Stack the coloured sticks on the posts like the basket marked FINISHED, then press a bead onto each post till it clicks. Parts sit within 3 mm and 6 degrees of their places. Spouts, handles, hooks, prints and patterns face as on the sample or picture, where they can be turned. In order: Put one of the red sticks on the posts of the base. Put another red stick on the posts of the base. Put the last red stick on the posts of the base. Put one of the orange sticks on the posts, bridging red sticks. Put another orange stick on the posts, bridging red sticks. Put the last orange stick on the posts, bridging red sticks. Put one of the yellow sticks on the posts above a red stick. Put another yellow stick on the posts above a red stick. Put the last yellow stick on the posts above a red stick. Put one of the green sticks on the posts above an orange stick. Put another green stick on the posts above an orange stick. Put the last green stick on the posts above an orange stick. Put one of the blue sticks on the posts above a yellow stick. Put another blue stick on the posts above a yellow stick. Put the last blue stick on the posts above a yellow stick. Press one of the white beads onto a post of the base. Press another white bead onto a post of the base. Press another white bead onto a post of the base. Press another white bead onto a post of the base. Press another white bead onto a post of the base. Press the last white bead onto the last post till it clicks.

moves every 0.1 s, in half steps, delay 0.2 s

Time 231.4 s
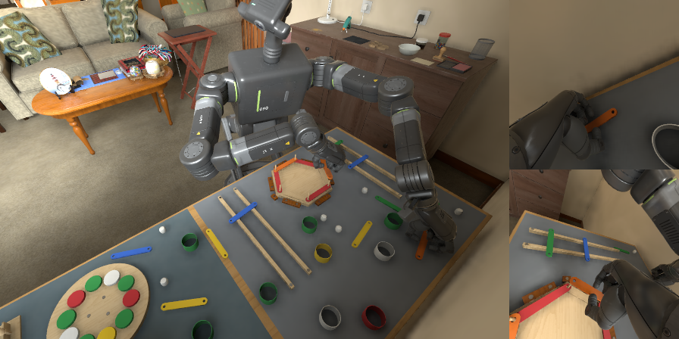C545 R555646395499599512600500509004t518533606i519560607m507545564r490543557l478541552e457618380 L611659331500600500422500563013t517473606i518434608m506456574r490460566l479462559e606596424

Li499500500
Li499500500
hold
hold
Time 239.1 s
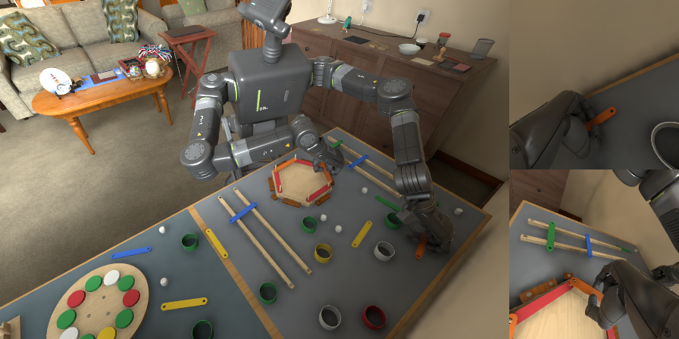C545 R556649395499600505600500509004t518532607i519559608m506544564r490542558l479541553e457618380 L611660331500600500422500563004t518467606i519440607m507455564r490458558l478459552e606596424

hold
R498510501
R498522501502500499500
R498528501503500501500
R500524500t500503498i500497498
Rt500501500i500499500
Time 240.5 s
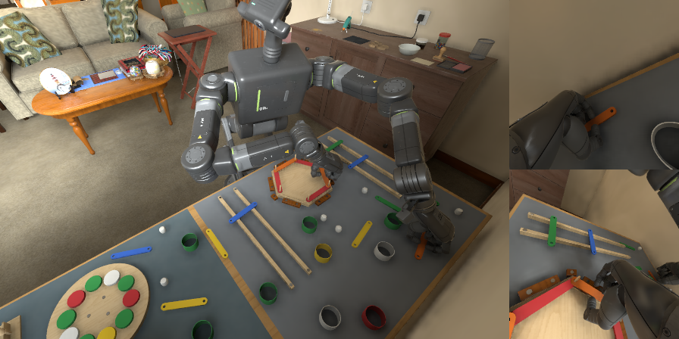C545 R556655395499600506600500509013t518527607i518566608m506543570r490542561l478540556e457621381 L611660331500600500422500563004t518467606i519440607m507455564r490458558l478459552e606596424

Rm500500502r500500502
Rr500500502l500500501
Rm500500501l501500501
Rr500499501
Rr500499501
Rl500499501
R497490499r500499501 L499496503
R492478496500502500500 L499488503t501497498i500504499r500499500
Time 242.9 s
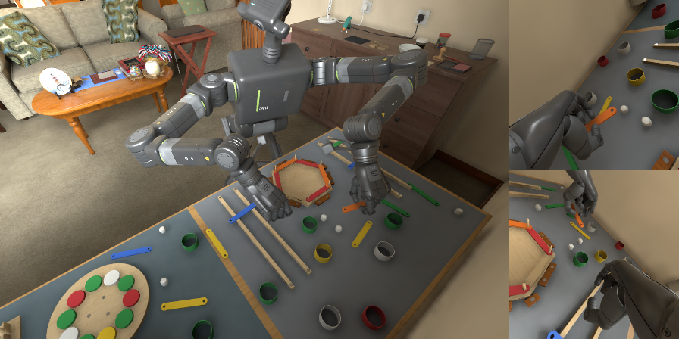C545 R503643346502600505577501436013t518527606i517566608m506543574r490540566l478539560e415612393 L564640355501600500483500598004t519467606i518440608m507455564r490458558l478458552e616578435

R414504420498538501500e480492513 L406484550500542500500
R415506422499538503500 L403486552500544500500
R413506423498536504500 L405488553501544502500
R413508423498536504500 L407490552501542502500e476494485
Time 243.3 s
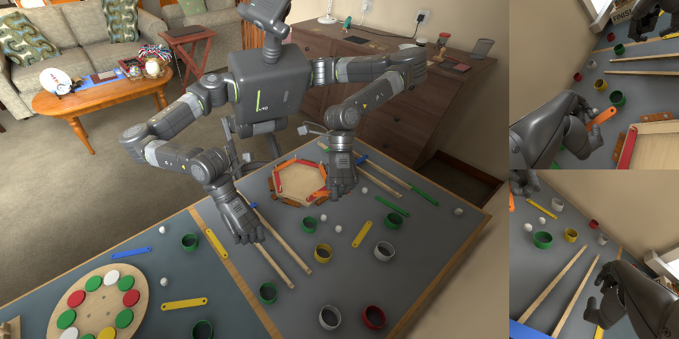C545 R484644329502600503557501418013t518527606i517566608m506543574r490540566l478539560e410611396 L543638365501600500515500599004t519467606i518440608m507455564r490458558l478458552e613576433

R414508420497538502500 L415494546501538502500e476494485
R414508420497538502500 L428496540500532500500e475498483
R415512422497538502500 L449504529500524500500e483508485
R418512423497536502500 L475510517e491510489
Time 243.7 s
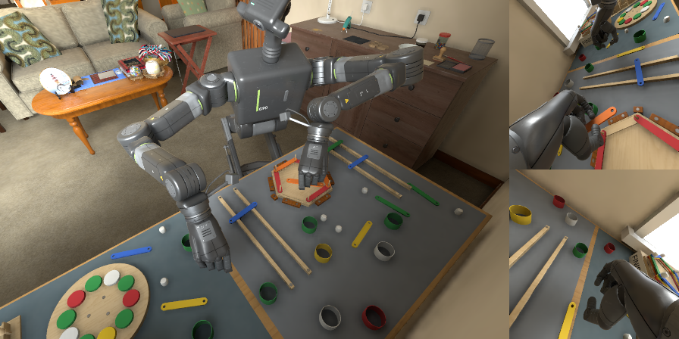C545 R467647313502600502535501406013t518527606i517566608m506543574r490540566l478539560e410611396 L528637373501600500538500593004t519467606i518440608m507455564r490458558l478458552e608575430

R425510430497534502500 L491510508e497506495
R435512442498528504500 L501508504499500503500e501508497
R455508460497520502500 Le500500500
R472506475498512501500 Lt499498499i501504498
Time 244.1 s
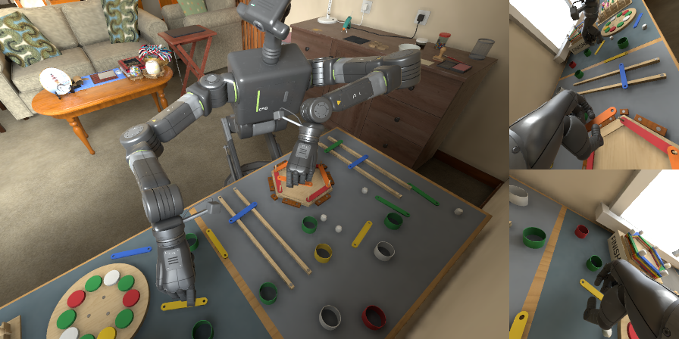C545 R454649301501600501516501401013t518527606i517566608m506543574r490540566l478539560e413611394 L525639375500600500541500591004t519467606i518440608m507455564r490458558l478458552e607576429

R486506490498508501500
R495502496
hold
hold
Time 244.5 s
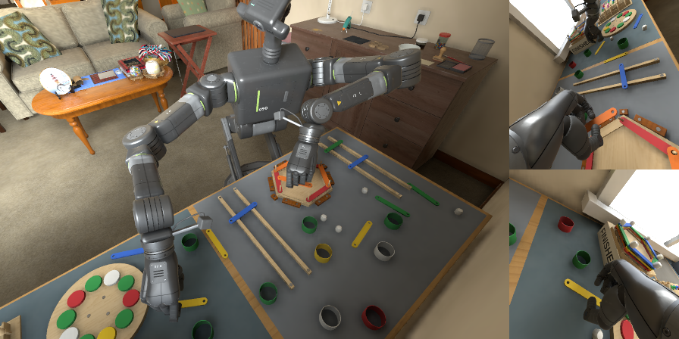C545 R450651297500600500509500400013t518527606i517566608m506543574r490540566l478539560e415612393 L525639375500600500541500591004t518467606i518441608m507455564r490458558l478458552e607576429

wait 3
R502496503
L504498502
R504496502
hold
hold
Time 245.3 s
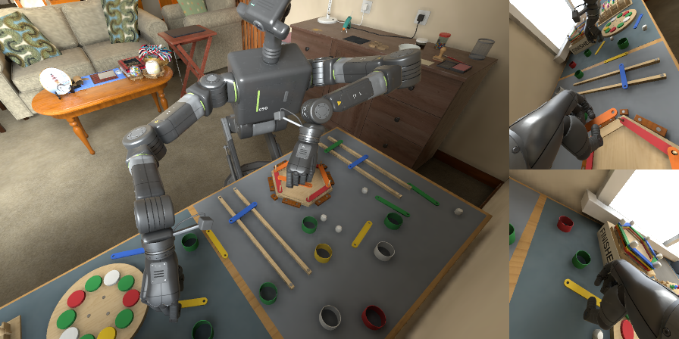C545 R450651297500600500510500400013t518527606i517566608m506543574r490540566l478539560e415611393 L526639375500600500541500591004t518467606i518441608m507455564r490458558l478458552e608576430

hold
R504510502500498500500 L501508502501500502500
R507526500 L503520501502500503500
R509538499 L506534501503498505500
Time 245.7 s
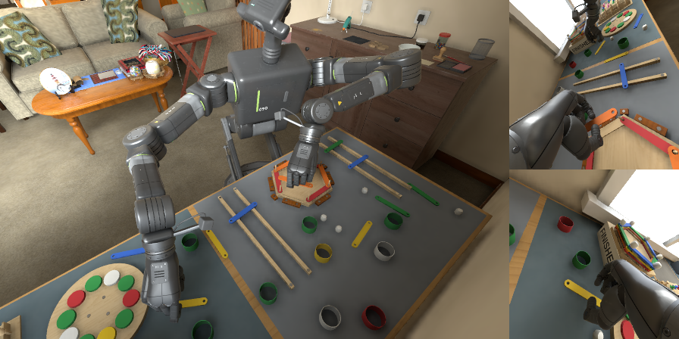C545 R451651297500600500510500400013t518527606i517566608m506543574r490540566l478539560e415612393 L526639375500600500541500591004t518467606i518441608m507455564r490458558l478458552e608576430

R506534498 L506536501504496507500
R503528501 L504530502
R501520502500498500500 L501520502
R499510503 L501514502
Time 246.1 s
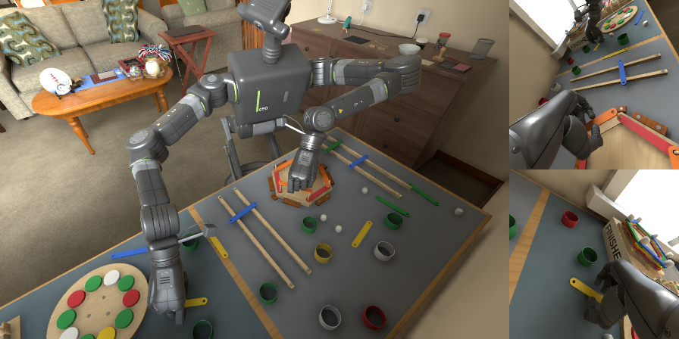C545 R452659296500600500511500401013t518527606i517566608m506543574r490540566l478539560e416615392 L526646374496600503540499592004t518467606i518441608m507455564r490458558l478458552e609581429

L501514504
hold
L501502502
hold
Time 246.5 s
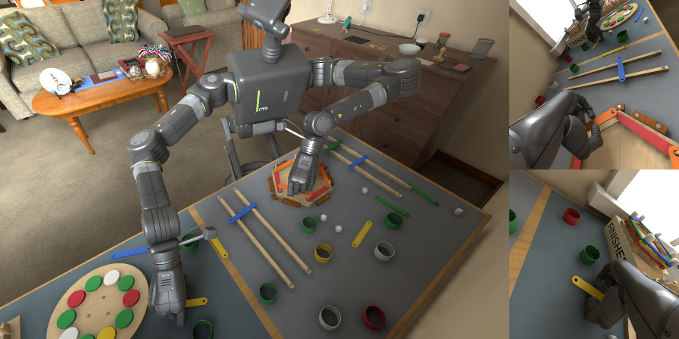C545 R452660296500600500511500401013t518527606i517566607m506543574r490540566l478539560e416615392 L526649375496600503540499592004t518467606i518441608m507455564r490458558l478458552e609583428

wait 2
Rt500505500i500495500 L501510502499500498500
L499522503498500497500
L501528504498500497500
Rt500502500i501496500 L501522504
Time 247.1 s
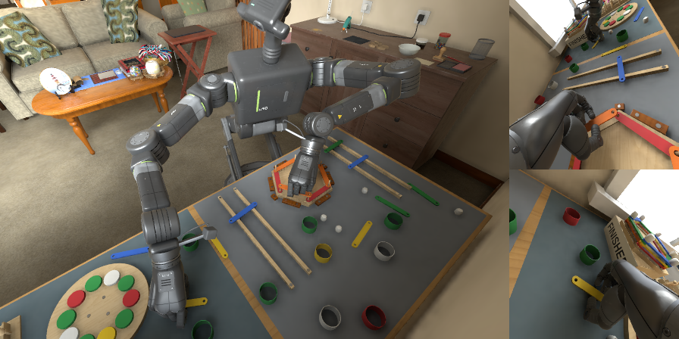C545 R452660296500600500511500401009t518530606i518564607m506543574r490540566l478539560e416615392 L526650374497600502540499592004t518467606i518441608m507455564r490458558l478458552e609584427

Ri501496500 L502512503499500498500t500499500i500501500
Rt500502500i500496500 L501504502t500501500i500499500
Rt500503500i499500500 Lt500502500i500498500
R502500503t500500499i500499499 L501498502t500503500i500497500
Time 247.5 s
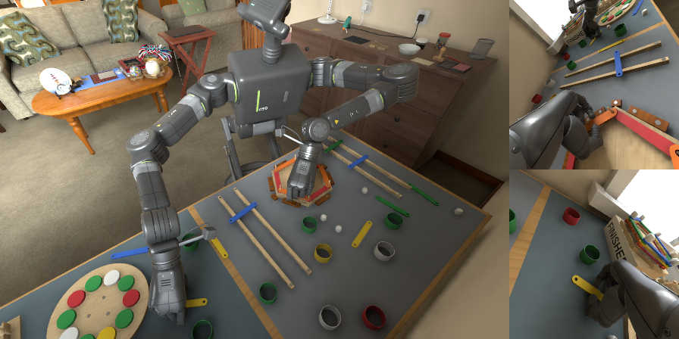C545 R452660296500600500511500401005t518533606i518561607m506543574r490540566l478539560e416615392 L526654374498600501540499592004t518467607i518441608m507455564r490458558l478458552e608586427

Rt501502498i501497498m500500497r500500497l501501498 Lt500505500i499494500m500501504r500502503l500501502
Lm500500506r500502504l500502505
Rt500502499i500496499m500500497r500500497l501500497 Lm500500506r500502504
Rm500500497r500500497l500500498 Lm500500506r500501503l500500503
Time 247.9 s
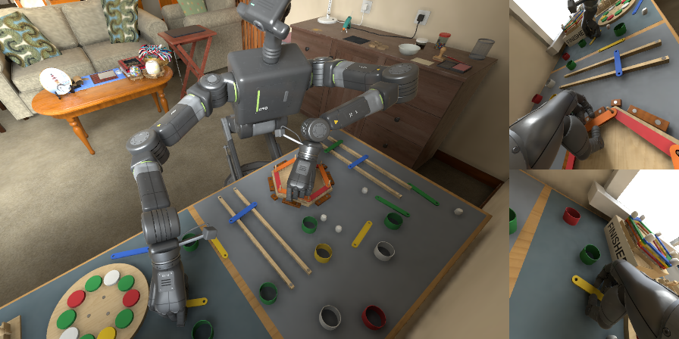C545 R452660296500600500511500401004t518533606i518561607m506543572r490540564l479539558e416615392 L526654374498600501540499592011t518472607i518436608m507456566r490459559l478459554e608586427

Rm500500497r500500497l500500498 Lr500500502l501500502
Rt500503499m500500497r500500497l500500498 Lr500500502
Rm500500497l500501498 Lr500500502
Lr500500502l500500501
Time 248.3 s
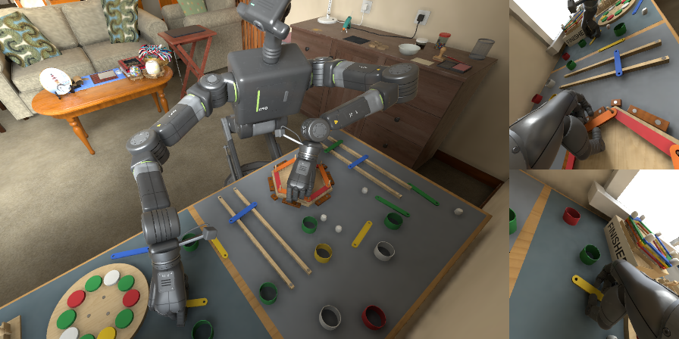C545 R452660296500600500511500401004t518533606i518560607m506544569r490540561l479540556e416615392 L526654374498600501540499592013t518473607i517434608m507456573r490460563l478460558e608586427

Ri501496499m500501498r500501498l500501498
R502496503 L503490501m500500501
R502488503 L504476499500498500500
R503482505m500500499r499502499 L513460494500492500500e501472509
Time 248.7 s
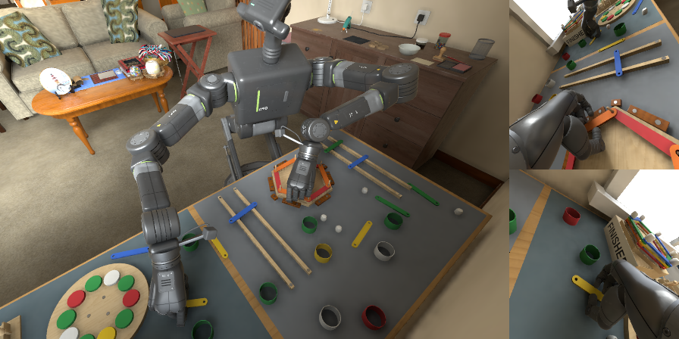C545 R452660296500600500511500401004t518533606i518560607m506544565r490541558l478541553e416615392 L526654374498600501540499592013t518473607i517434608m507456574r490460566l478460559e608586427

R504474507 L527448482500480500500
R509474518500494500500 L542448472500470500500
R520472534500486500500 L552458466500462500500
R535474553500474500500 L555474464499458498500
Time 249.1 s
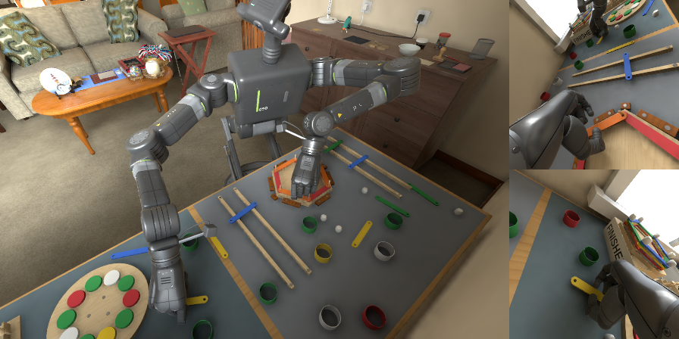C545 R452657297500600500512500401004t518533606i519560608m506544564r490542557l478541552e415614393 L531646371498600501529499596013t518473607i517434608m507456574r490460566l478460559e609580429

R547472572500466500500e463490527 L557484463499458498500
R555472583500460500500 L557492460499456498500
R558472588500460500500 L557494460499458498500
R561474592500458500500 L557500463499458498500e488498493
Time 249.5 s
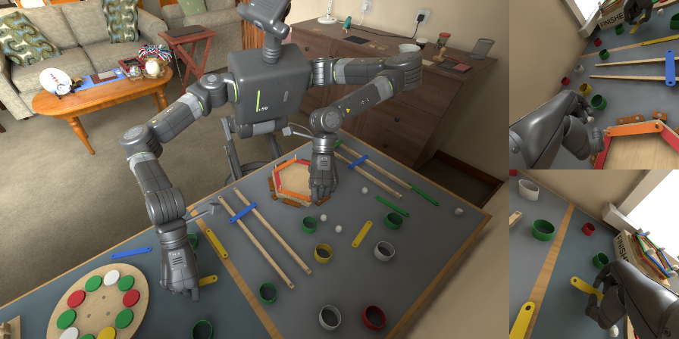C545 R460652309500600500532500405004t518533606i519560608m506544564r490542557l478541552e409612397 L541642363498600501502499600013t518473607i517434608m507456574r490460566l478460559e609578430

R561476592500458500500 L557502463499458498500e488498493
R561476592502456499500 L557504463499458498500e486502490
R560478590502458499500 L556508461499458498500e484510487
R561478592502458499500 L557512460500458500500e483512485
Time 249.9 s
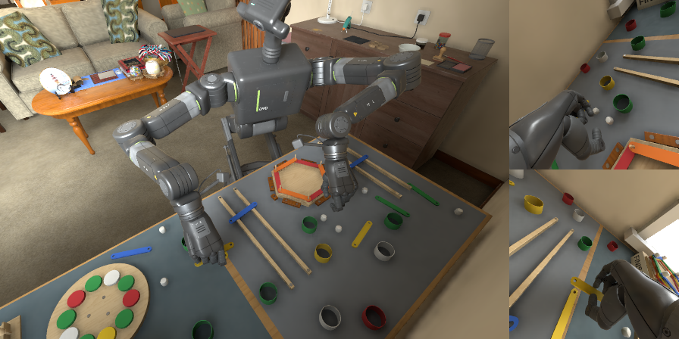C545 R473647329500600500560500420004t518533606i519560608m506544564r490542557l478541552e403612402 L553643355499600500470500596013t518473607i517434608m507456574r490460566l478460559e608578429

R561478592502458499500 L557512460500456500500
R561480592502458499500 L557516463499458498500
R560478590500458500500 L555516464501458497500
R561478592500456500500 L552516466499462498500
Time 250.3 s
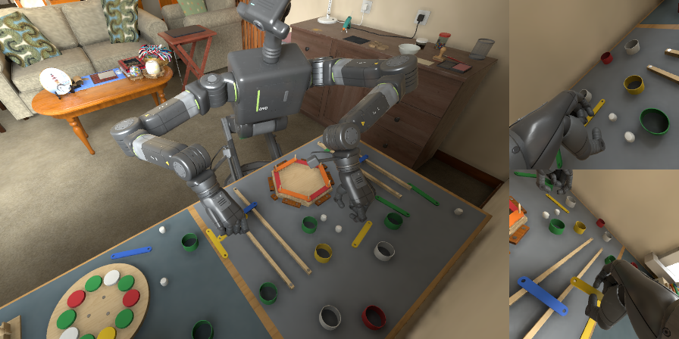C545 R483644344500600500577500436004t518533606i519560608m506544564r490542557l478541552e402611403 L563646348499600500448499585013t518473607i517434608m507456574r490460566l478460559e604581426

R560480590502458499500 L542516472499468498500
R561482592502458499500e516496485 L533516481499476498500
R561482592502458499500e521494481 L521512488499484498500
R561482592500458500500 L513508494500492500500
